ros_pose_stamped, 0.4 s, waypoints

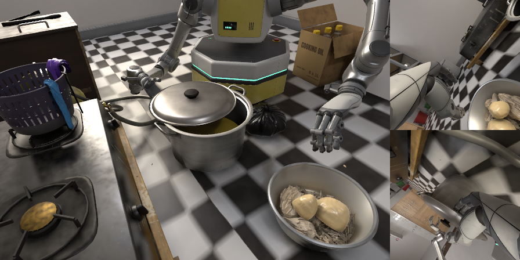R 512 -288 231, 40 76 51, 28 42 -86, 48, tips 14 21 134, 26 91 135, 7 79 135, -11 91 132. L 839 330 281, 53 4 -85, -65 66 -37, 66, tips 12 -10 134, 25 -92 136, 6 -92 135, -12 -92 131. Camera 1409 136 742, -75 -24 -61, -26 96 -5
right_pose: {position: {x: 0.5122, y: -0.2884, z: 0.2307}, orientation: {x: -0.486, y: 0.105, z: -0.230, w: 0.837}}
right_gripper: {position: 0.0477}
right_thumb: {thumb_x: 0.0137, thumb_y: 0.0210, thumb_z: 0.1339}
right_index: {index_x: 0.0261, index_y: 0.0905, index_z: 0.1352}
right_middle: {middle_x: 0.0069, middle_y: 0.0792, middle_z: 0.1346}
right_ring: {ring_x: -0.0112, ring_y: 0.0906, ring_z: 0.1315}
left_pose: {position: {x: 0.8395, y: 0.3304, z: 0.2810}, orientation: {x: -0.400, y: 0.873, z: -0.095, w: 0.260}}
left_gripper: {position: 0.0659}
left_thumb: {thumb_x: 0.0119, thumb_y: -0.0097, thumb_z: 0.1336}
left_index: {index_x: 0.0248, index_y: -0.0915, index_z: 0.1356}
left_middle: {middle_x: 0.0061, middle_y: -0.0920, middle_z: 0.1354}
left_ring: {ring_x: -0.0116, ring_y: -0.0924, ring_z: 0.1313}

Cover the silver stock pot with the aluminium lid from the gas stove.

right_pose: {position: {x: 0.4952, y: -0.3254, z: 0.2185}, orientation: {x: -0.486, y: 0.106, z: -0.230, w: 0.836}}
right_gripper: {position: 0.0481}
right_thumb: {thumb_x: 0.0137, thumb_y: 0.0240, thumb_z: 0.1339}
right_index: {index_x: 0.0260, index_y: 0.0907, index_z: 0.1352}
right_middle: {middle_x: 0.0060, middle_y: 0.0873, middle_z: 0.1349}
right_ring: {ring_x: -0.0112, ring_y: 0.0913, ring_z: 0.1321}
left_pose: {position: {x: 0.8396, y: 0.3304, z: 0.2808}, orientation: {x: -0.400, y: 0.873, z: -0.094, w: 0.260}}
left_gripper: {position: 0.0658}
left_thumb: {thumb_x: 0.0118, thumb_y: -0.0099, thumb_z: 0.1336}
left_index: {index_x: 0.0247, index_y: -0.0909, index_z: 0.1356}
left_middle: {middle_x: 0.0061, middle_y: -0.0914, middle_z: 0.1352}
left_ring: {ring_x: -0.0115, ring_y: -0.0919, ring_z: 0.1314}
